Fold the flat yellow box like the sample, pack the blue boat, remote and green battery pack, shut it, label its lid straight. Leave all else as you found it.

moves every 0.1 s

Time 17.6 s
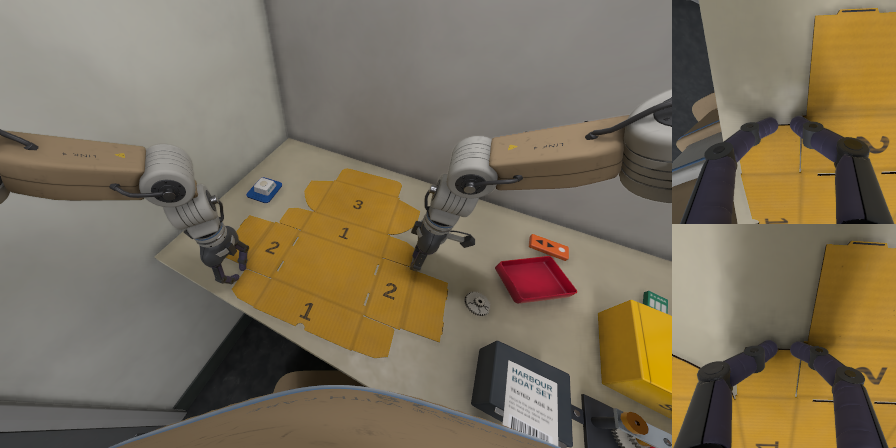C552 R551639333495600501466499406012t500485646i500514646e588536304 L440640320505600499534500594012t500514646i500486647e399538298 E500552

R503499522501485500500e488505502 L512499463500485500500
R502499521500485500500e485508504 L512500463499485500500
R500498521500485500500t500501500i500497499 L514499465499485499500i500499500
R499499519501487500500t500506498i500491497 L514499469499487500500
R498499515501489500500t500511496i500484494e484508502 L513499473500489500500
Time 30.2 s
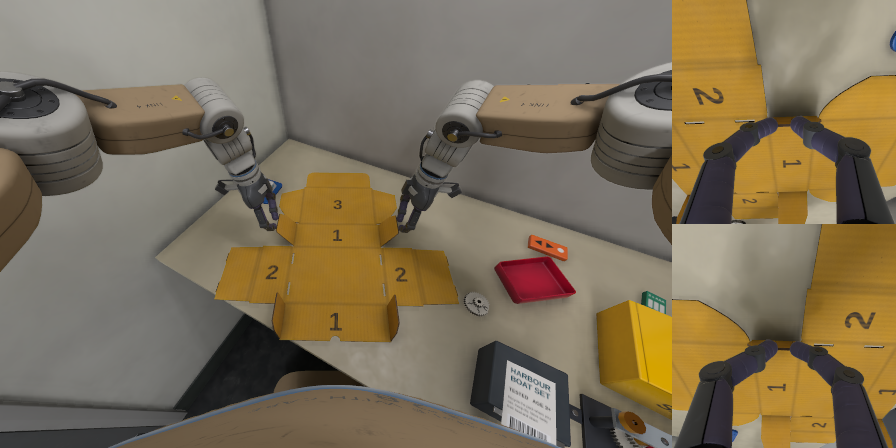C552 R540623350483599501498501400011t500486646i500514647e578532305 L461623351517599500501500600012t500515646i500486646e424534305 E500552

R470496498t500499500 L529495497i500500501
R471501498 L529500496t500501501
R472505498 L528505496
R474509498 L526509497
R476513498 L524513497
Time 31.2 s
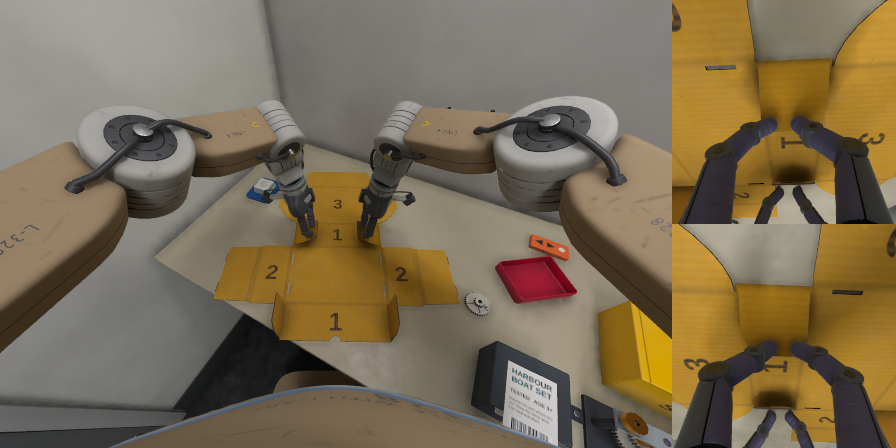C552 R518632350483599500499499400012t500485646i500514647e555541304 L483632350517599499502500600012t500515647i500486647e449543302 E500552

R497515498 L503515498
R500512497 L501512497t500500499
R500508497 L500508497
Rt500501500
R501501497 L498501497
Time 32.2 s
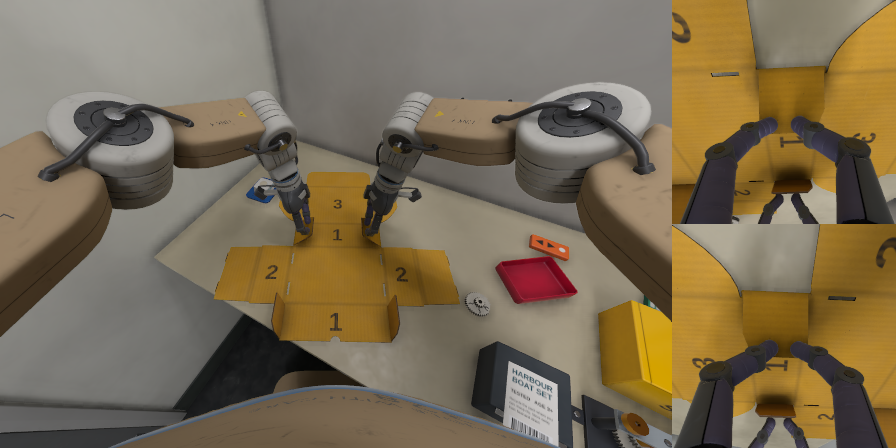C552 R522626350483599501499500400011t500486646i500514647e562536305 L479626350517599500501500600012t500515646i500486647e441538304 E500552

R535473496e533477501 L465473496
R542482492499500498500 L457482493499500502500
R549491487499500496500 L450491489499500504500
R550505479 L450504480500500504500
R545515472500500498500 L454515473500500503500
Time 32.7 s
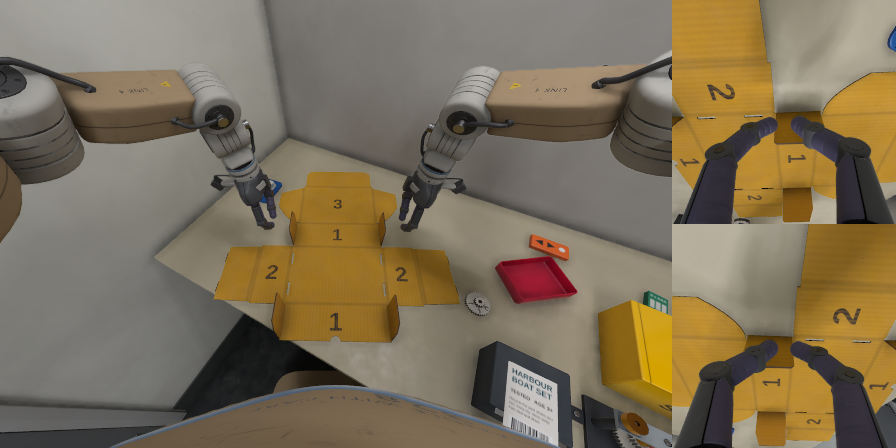C552 R544619346486599500499500400011t500486646i500514647e584527304 L457619346514599500501499600012t500515646i500486647e418530303 E500552

R543521468500500498500 L456521469
R543522467499500497500 L456522469499500502500
R543522467 L456522469
R542521468500500498500 L457521469499500502500
R542521468500500498500 L457522469500500502500e466508481
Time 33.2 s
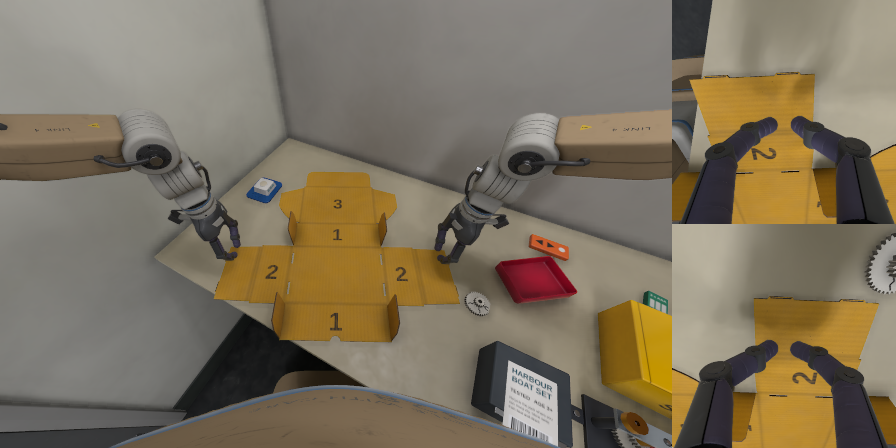C552 R566631330489599500499500400011t500486646i500514647e606532296 L435631331510599500501500600012t500515646i500486647e395535296 E500552

R541521469 L459521471500500502500
R526513480 L473513481
L490504491
R501499499500500499500 L499499499
hold
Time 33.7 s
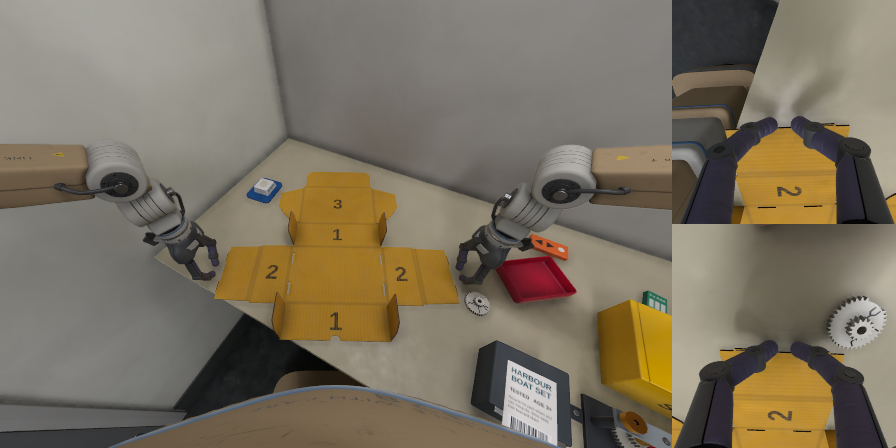C552 R577637322491600500499500400011t500486646i500514647e615535291 L423637324509600500501500600012t500515646i500486647e386538290 E500552

hold
hold
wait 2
R500498500 L500498500
hold
hold
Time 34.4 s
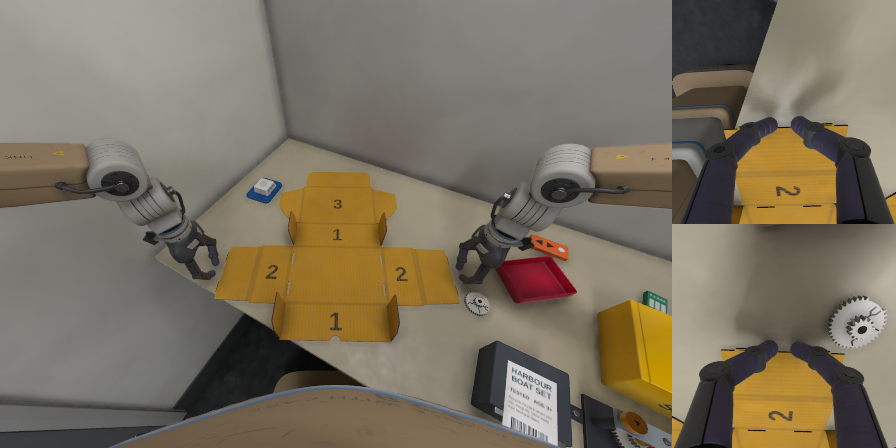C552 R577637322491600500499500400011t500486646i500514647e615535291 L423637324509600500501500600012t500515646i500486647e386537290 E500552

hold
R500499499e497497504 L500499499
R500500499e496497504 L500500499
Re495497503 Le504498503
Re495497503 Le505496503
Re494495504 Le506494503
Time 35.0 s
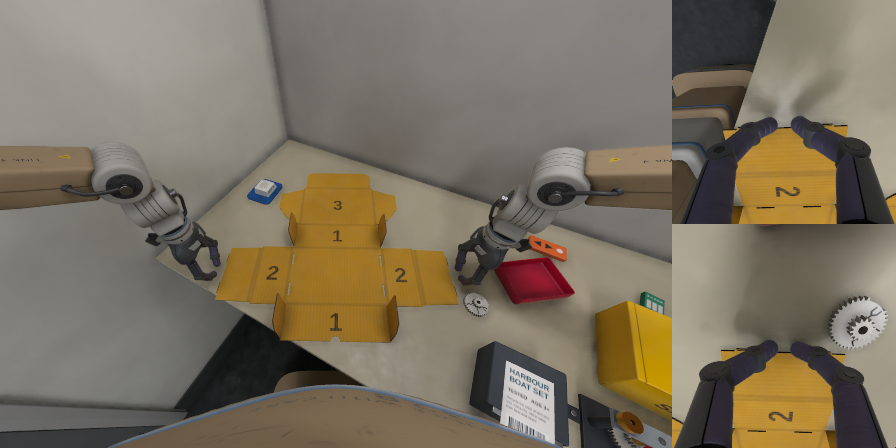C552 R577640322491600500499500400011t500486646i500514647e614535292 L423639324509600500501500600012t500515646i500486647e387539291 E500552

Re494494504 Le507494503
Re493494504 Le507493503
Re493494504 Le507493503
Re493494503 Le507493503
Re493495503 Le507494502
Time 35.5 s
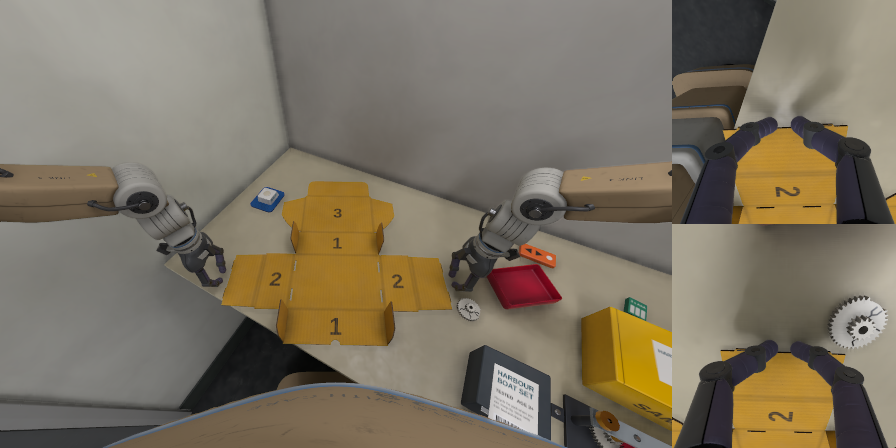C552 R577649323491600500499500400011t500486646i500514647e611542294 L423649325509600500501500600012t500515646i500486647e390545292 E500552

Re493495503 Le508494502
R500498499e493495502 L501498499e508494502
Re494496502 Le506496501
R500498499 L500498499
Re497499501 Le503499501
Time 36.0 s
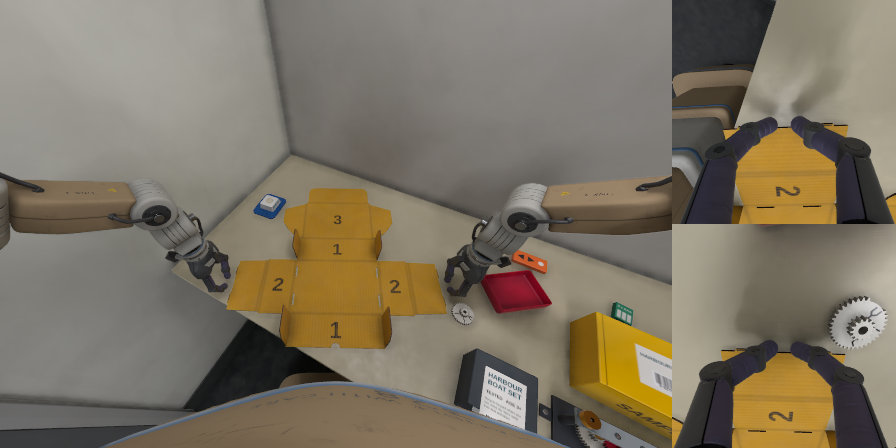C552 R577657323491600500499500400011t500486646i500514647e609547295 L423657325509600500501500600012t500515646i500486647e392550293 E500552

hold
hold
hold
hold
hold
R499501499 L501501499
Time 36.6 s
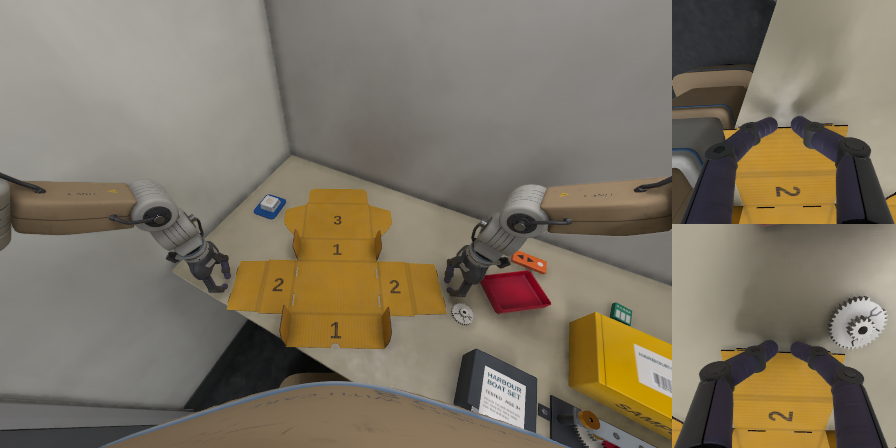C552 R577658323491600500499500400011t500486646i500514647e608548295 L423658325509600500501500600012t500515646i500486647e392551293 E500552

R499504499 L501504500
R499506499e498510499 L501505500
R499505500e498511499 L501505500
R497503499e497508500 L503503499
R495500499t500499500 L506500499
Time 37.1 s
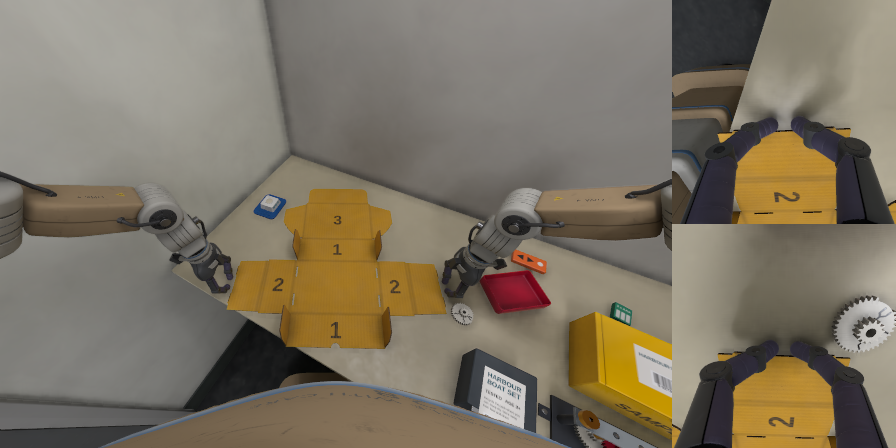C552 R576660324491600500499500400010t500487646i500514646e608551294 L424660326509600500501500600012t500515646i500487647e394552294 E500552

R492500499 L508500499i500499500
R493500499 L507499499
R495497498500500501500 L504497499500500499500
R498495498500500502500t500498501 L502495499500500498500
R499492499500500504500 L502491499500500496500
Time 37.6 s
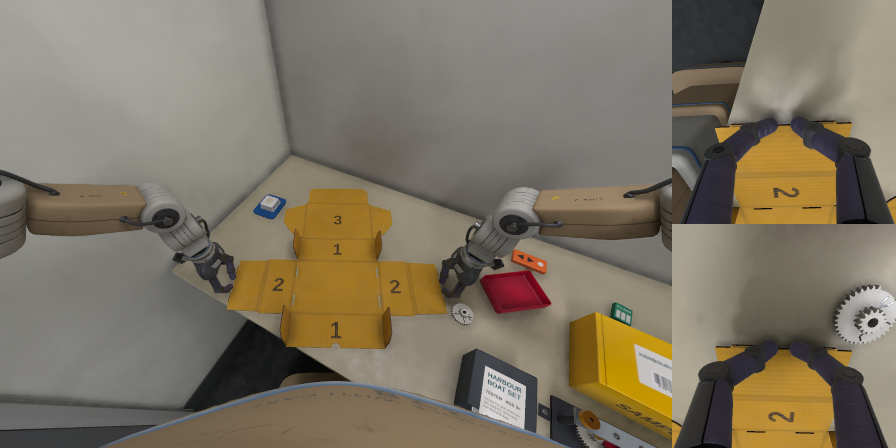C552 R574660323490600500498500400012t500485646i500514646e608551294 L426660326510600500501500600012t500515646i500486647e394552294 E500552

R498489499500499505500 L502489498500500495500t500500501
R497485499500499507500 L502486498500501493500
R495482499500500509500 L504482498500501492500
R491478499501500507500 L509478499500501493500t500499500
R486476499 L514476499
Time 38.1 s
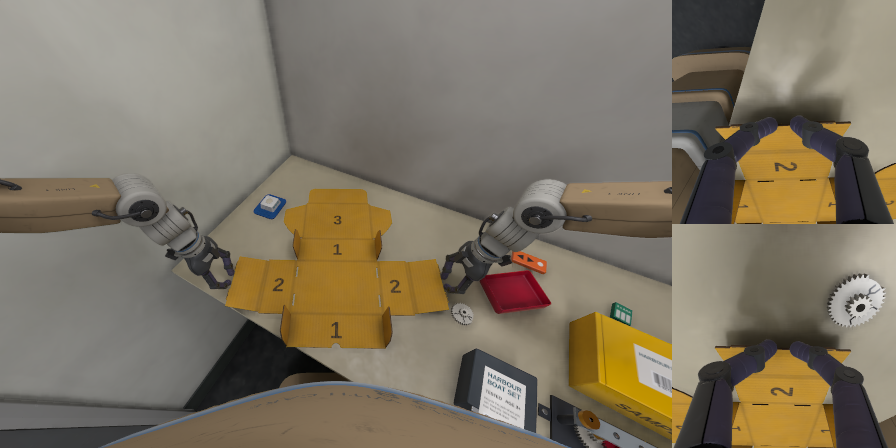C552 R573652323481598501498500400012t500485646i500514646e614547291 L428652326520598500501500600012t500514646i500486647e388549291 E500552

R481476499500499502500 L519477499
R477478500 L523478498
R473481500 L527481498t500501500
R470485500t500500499 L529485498
R468492499t500499500 L531492498
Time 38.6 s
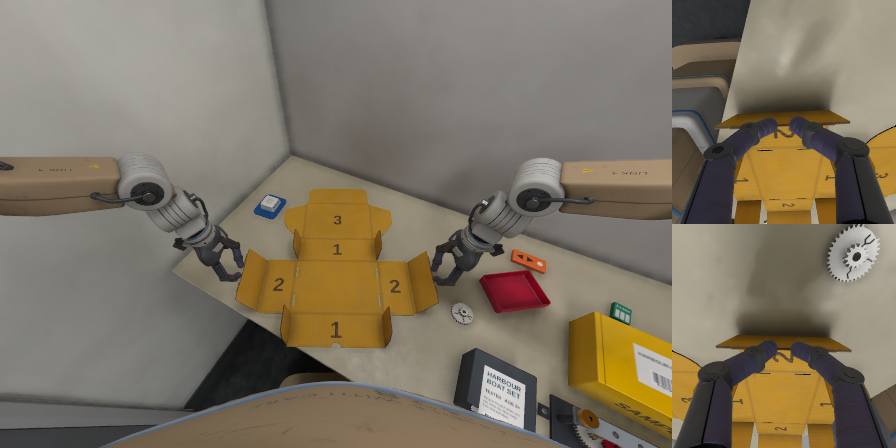C552 R562642324480598501498500400012t500485645i500514646e611542294 L438642326520598500501500600011t500514646i500486646e390544294 E500552

R468497499t500500501 L531497498t500501501
R469503499t500500501 L531503497500500499500i500500501
R471508499i500500501 L529508497t500502501
R474512499 L525512497i500501501e522508510
R478515499 L522515498t500502501
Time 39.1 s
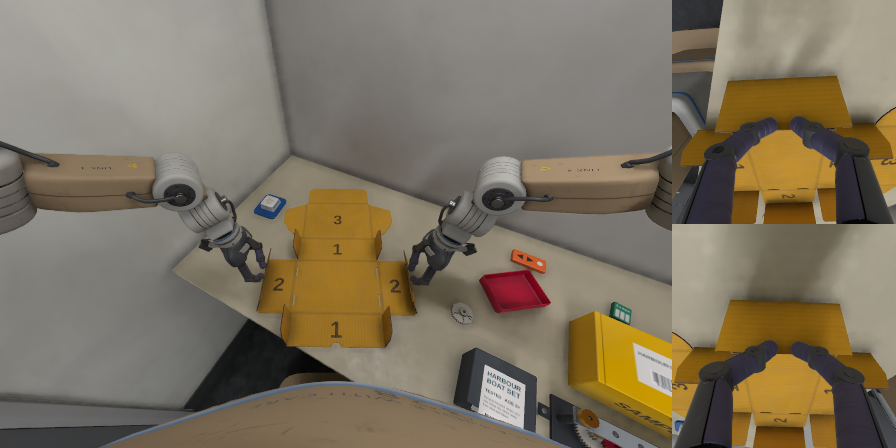C552 R548644324479598500499500400012t500486646i500514647e602544299 L452644326521598500501500600012t500515646i500486647e399545298 E500552

R480513499e480508508 L521513499
R483510498 L518509497
R487508497i500499500 L513507497
R489506498t500505500i500494500 L507505498
R482499499501496500500 L495495499
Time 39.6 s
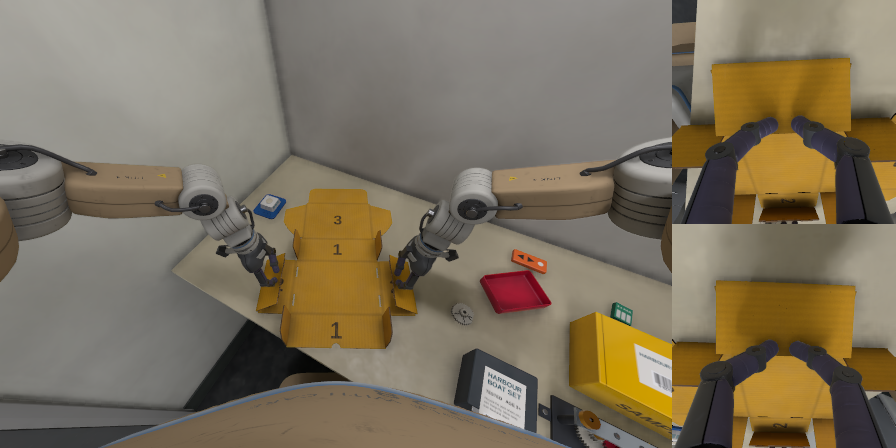C552 R540649324479598500499500400007t500488646i500512647e594548301 L459648325521598500501500600012t500515646i500486647e406549300 E500552

R474493500502492499500t500506500i500494500 L483483499
R474494500503487498500t500505500i500494500 L473476499
R481499500503484498500t500501499i500498499 L471478499500501500500t500505500i500495499
R486502499503482498500t500513494i500481490 L479485499502508500500t500506500i500495500
R489503500504481499500t500524486i500466477 L489493500504515500500t500506500i500495500
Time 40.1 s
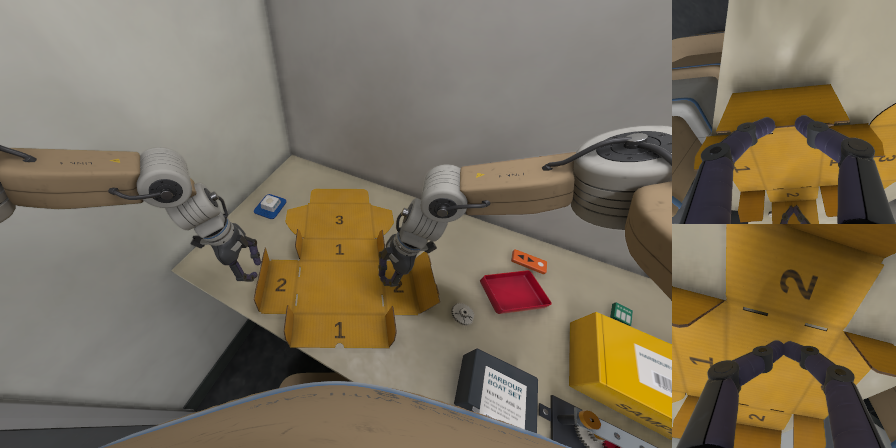C552 R530648324482598500525504403000t500494645i500505646e584547304 L448640325521598501508498600021t500520646i500483647e397543296 E500552

R489503500504481499500t500531480i500458467 L495498499505519500500t500502500
R489503500504481498500t500529480 L496498499505519500500t500499500
R488503499504481498500 L495498498505519500500
R488503499504481498500t500526482i500462471 L495498498506519500500
R488503499503481498500t500520487i500469479 L496498499506520500500
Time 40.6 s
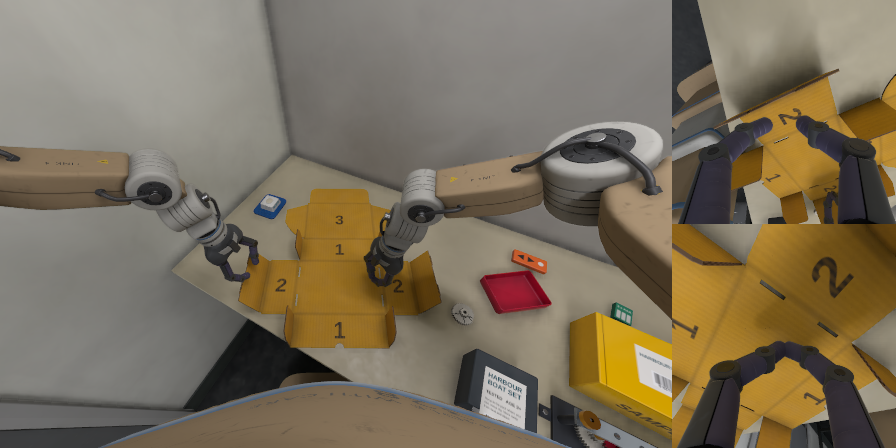C552 R524650325485599500556509418000t500496645i500505646e575547305 L445639325522598503541488591023t500520646i500481647e394541295 E500552

R488503499503481498500t500513492i500477487 L496498499506519500500
R488503499504481498500t500507496i500486493 L496498499506519500500e499494500
R488503499504481498500t500500499i500497498 L495498498506519500500
R488503500504482498500t500499499i500500499 L496498499505519500500
R488503500504481499500t500499499 L496498499505519500500
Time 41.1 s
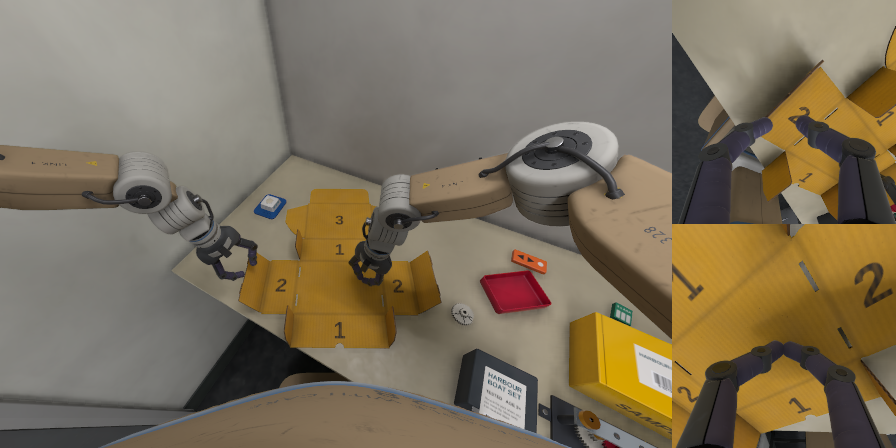C552 R517653325488599502580510441000t500492645i500506645e564547305 L443639325523597504569480570023t500520646i500481647e392538294 E500552

R489503499504481499500 L496498499506519500500
R489503499504481498500e483505497 L496498499506519500500
R488503499504482498500t500497501i500502502e485509496 L496498499506519500500
R488503499503482498500t500498501e486509495 L496498499505519500500
R489503499503481498500i500500501e487510495 L496498498505519500500e496503497
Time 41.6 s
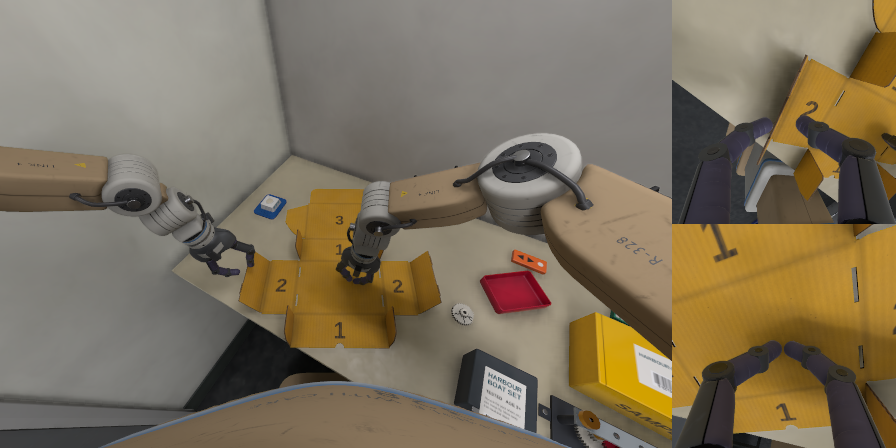C552 R511655325491599504595510472002t500489645i500508647e557550304 L441639325525597506588475540023t500520646i500481647e390537293 E500552

R489503499504481498500e487509495 L496498498505519500500e494505496
R489503499504481498500t500501501i500498500e487509495 L495499498506519500500
R490504500503483499500t500502501e488509495 L496498499506519500500
R494506499502489499500t500506497i500488494e490511495 L496498499506519500500
R498508499t500519489i500471481e496512494 L496498499505518500500e497503497
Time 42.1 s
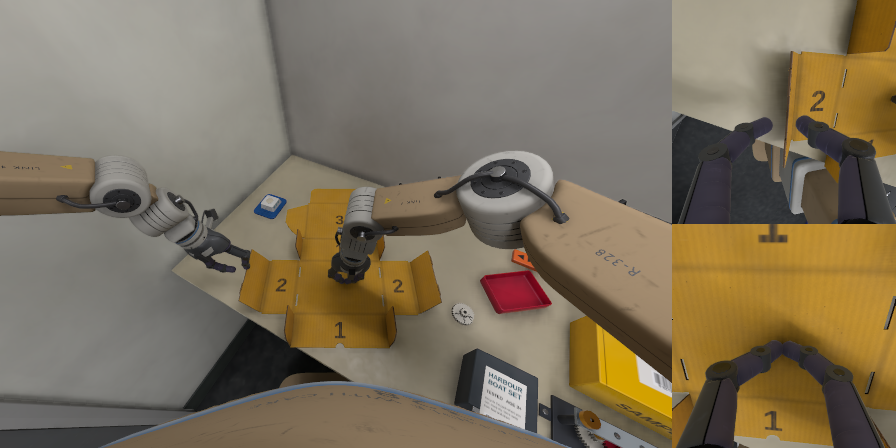C552 R506658325492599507600508499000t500492645i500504646e551554301 L438639325527596507596472506023t500520646i500481647e387537291 E500552

R501510497t500528481i500460467 L498498499503512500500e497506498
R502509496t500522486i500467476
R502505497t500516491i500475484
Rt500524484i500464472
Rt500526483i500462470
Rt500499502i500503503
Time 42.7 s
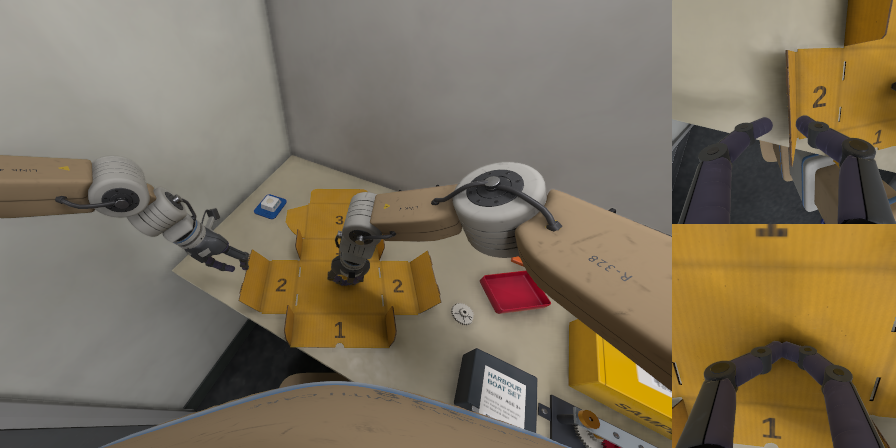C552 R506661325492599507600509499000t500493644i500502644e551557301 L437639325528596506596472499023t500520646i500481647e386538290 E500552

L502501499
L509515498500499497500
Rt500502501i500502502 L516528496500499494500t500495500i500505500
Rt500503501i500501502 L517529496t500495498i500506498
Ri500503502 L513521498t500495500i500505500
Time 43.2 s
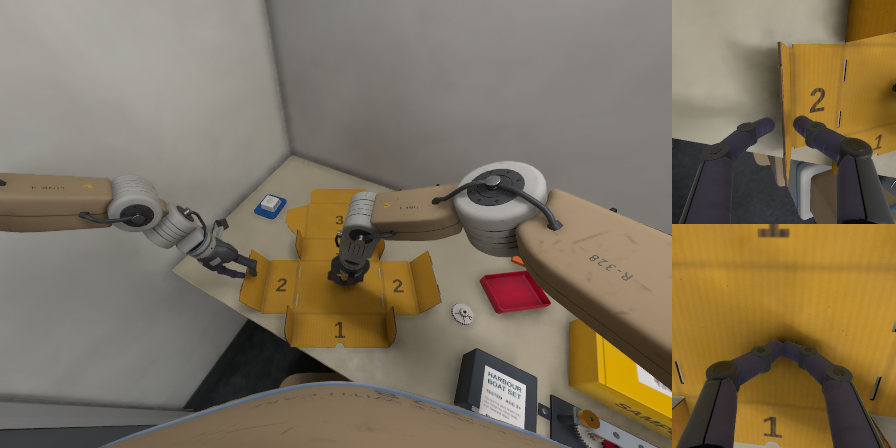C552 R506660326491599507600509499000t500492645i500504645e551557301 L442648325533594506594467500016t500516646i500484647e388546291 E500552

Rt500502499i500497499 L508511499t500495500i500505500
Rt500513493i500481490 L503504499
Rt500521488i500470481 L502500499t500495500i500505500
Rt500518491i500475485 Lt500495500i500505500
Rt500516493i500478488 L501499499t500495500i500505500
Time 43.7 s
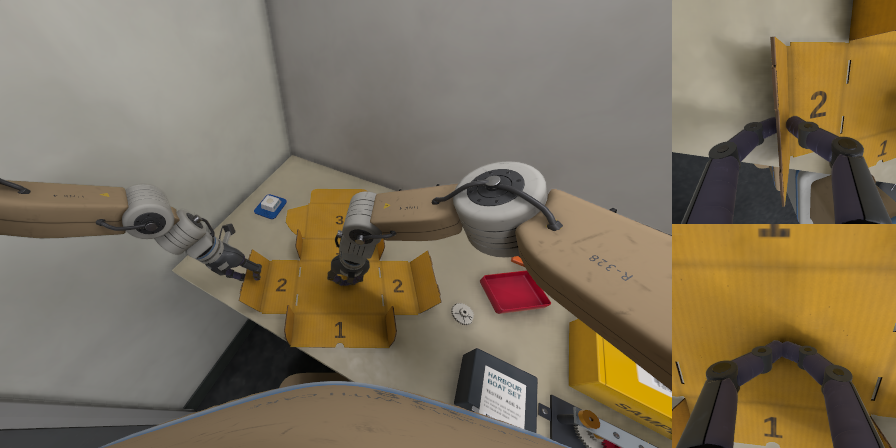C552 R506660326491599507600509499000t500493645i500503645e551557301 L444651325533594506594467500002t500509646i500490647e390548292 E500552

Rt500514494i500480490 L502498499t500495500i500505500
Rt500513494i500482491 L504492499501500502500t500497499i500505498
Rt500512495i500483492 L509483499501500505500t500494496i500511494
Ri500484492 L516474499500500508500t500491494i500517491
Rt500511495 L524468499500500510500t500490495
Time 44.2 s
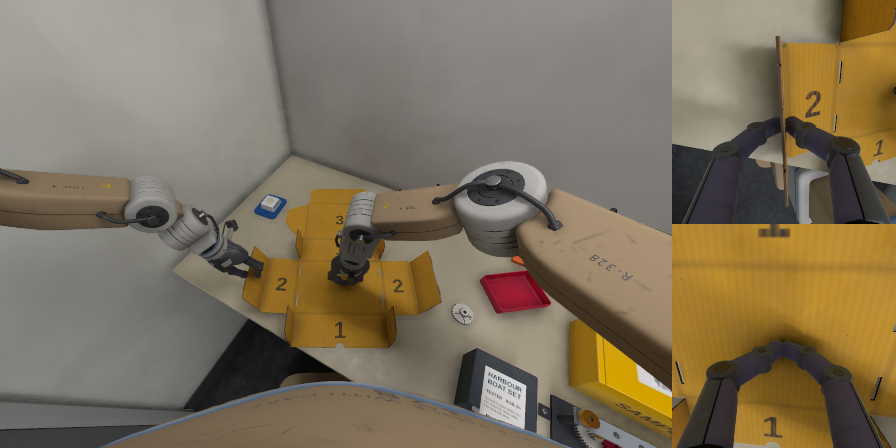C552 R506660326491599507600509499000t500492645i500503645e551557301 L447646325527596507596473500000t500508646i500493646e393545294 E500552

Ri500485493 L531466499500500512500t500489495
L536469499500500513500
Ri500486493 L539474499500500512500
Rt500510496 L540480499500500511500
L537487499500500509500
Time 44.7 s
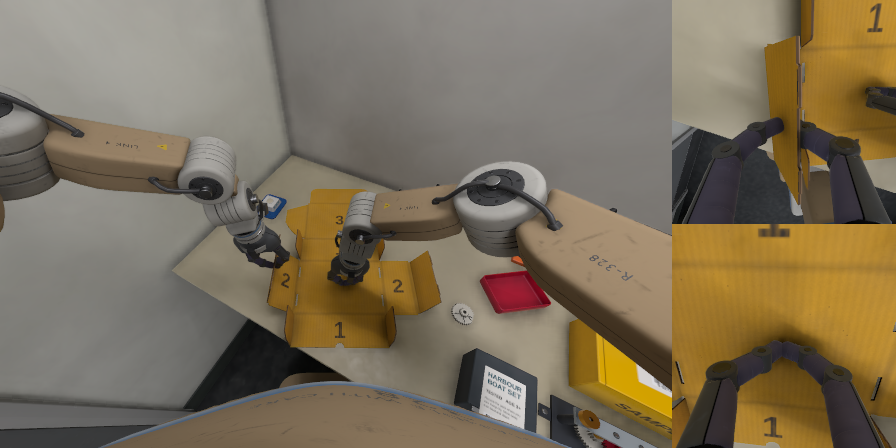C552 R506660325491599507600509499000t500492645i500503645e551557301 L464633325507600507600493500000t500508646i500493646e416535304 E500552

L529493499500500507500
L508498499500500501500
L487503499500500495500
L469510499500500491500e452507494
R505502497i500487494 L463514499500500490500t500491496i500511496e448509490
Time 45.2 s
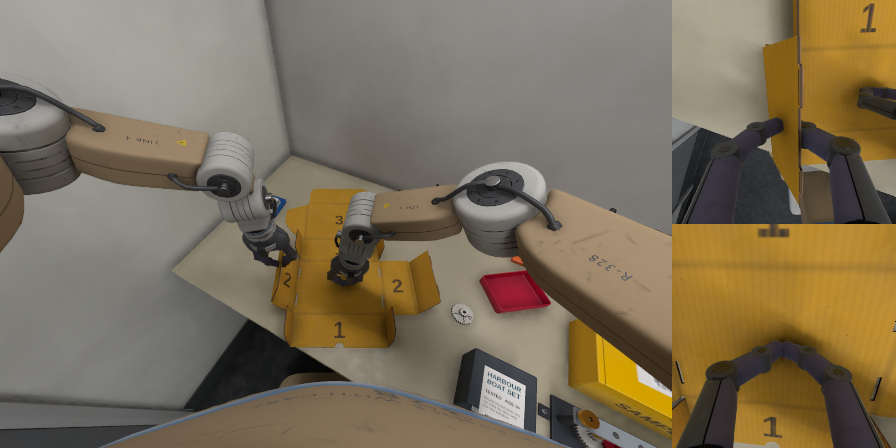C552 R506660326491599507600509499000t500492645i500503645e551557301 L464633325506600507600494499000t500508646i500493645e416534304 E500552

R517489496t500505498i500493497 L471511499500500495500t500497499i500504499e466507492
R532474496500499500500t500496500i500506500 L484503499500500501500t500501500i500499500e489500497
R543466497500499502500t500489501i500514501 L496479499t500504500i500497500
R549469497500499503500i500515501 L502461499t500500499i500500499
R550473497500500503500i500511501 L518473498t500501500i500499500
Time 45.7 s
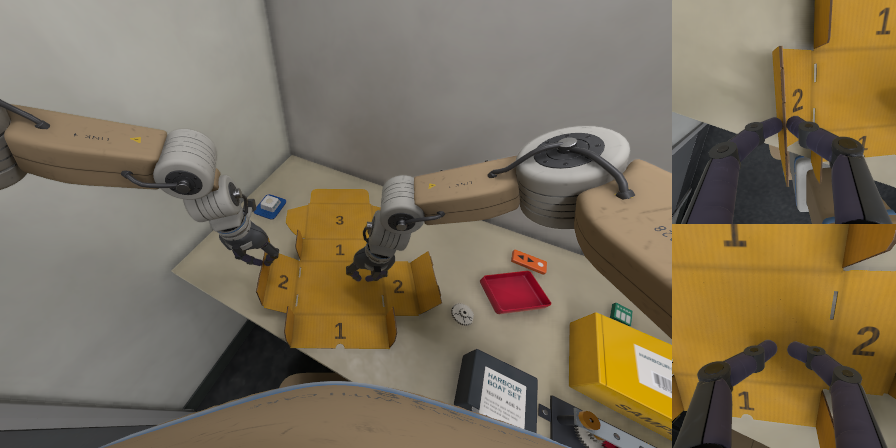C552 R521650324489599507599511500014t500483646i500514646e570547305 L456628324509599507600491499003t500511646i500491646e407530301 E500552

R550475498499500503500 L536500498t500495500i500503501
R552475499499500503500 L547517499499500499500t500495500
R553476500499500504500 L549522499500500498500t500495500i500504501
R552482498499500505500 L546523498500499496500t500497499i500503499
R553489498500500507500 L544524498501500496500t500493497i500510496
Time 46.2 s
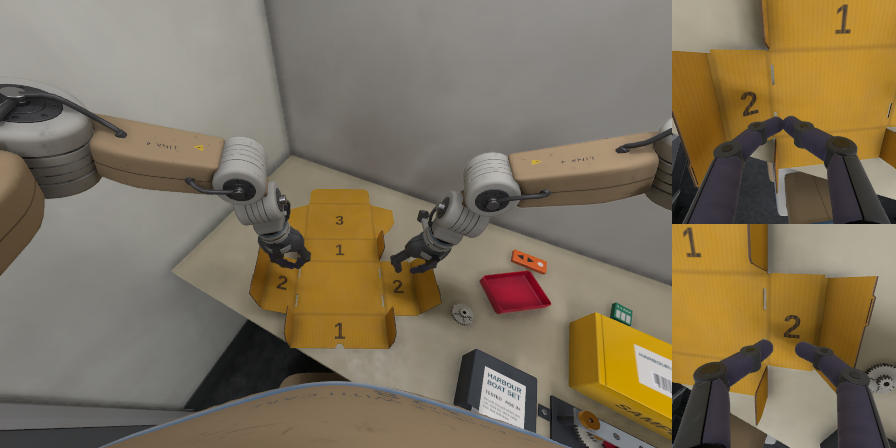C552 R547638324482598507598518500021t500481646i500519646e599537300 L476635324511599506599489500000t500506647i500492647e424537305 E500552

R554498498500500509500 L543525498501500495500t500495498i500507497
R552504498500500511500 L543527498501500495500
R533505498 L541528499500500495500
R513502499500500503500 L540529500500500494500t500496498
R499499500 L536530501501500494500i500506497
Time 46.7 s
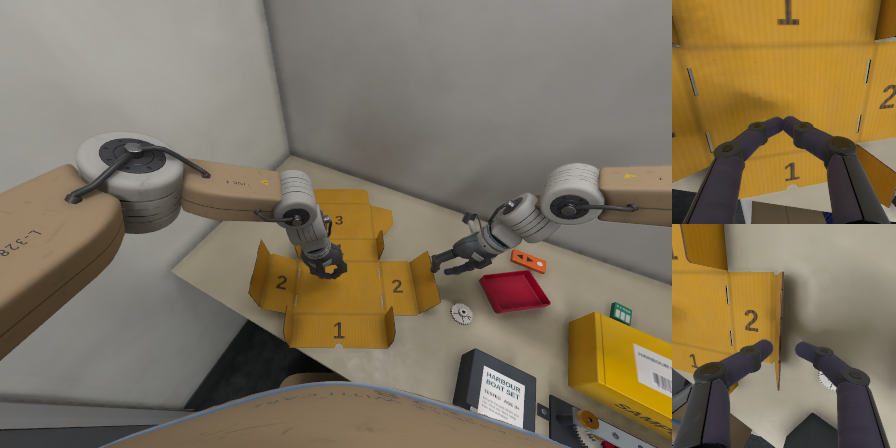C552 R566639324469595507595531500021t500481646i500519646e618539288 L498649325519598506598481500000t500506646i500493647e441551303 E500552

L529528502501500495500
L519521501501500496500t500497498i500505497
L507514500i500505498
L499512498
L497512496
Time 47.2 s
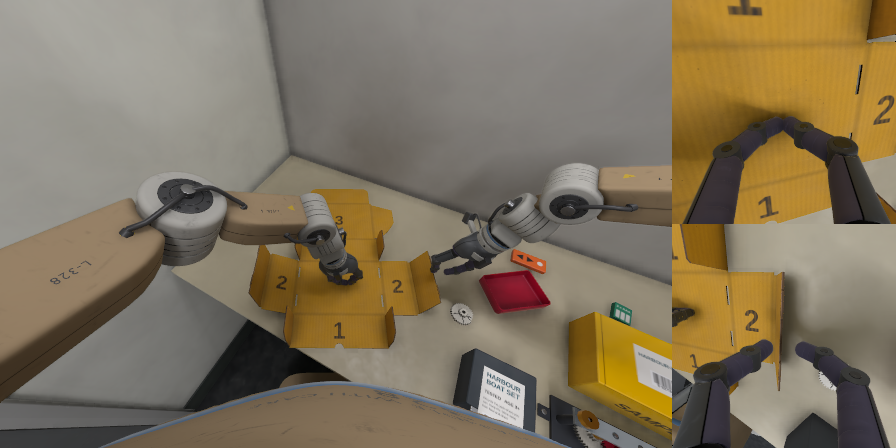C552 R566639324469595507595531500021t500481646i500519646e618539288 L507660326524597506597476500000t500506646i500494646e451560298 E500552

L498509496
Lt500496498i500502500
Lt500492497i500507498
Lt500488495i500513495
Lt500487495
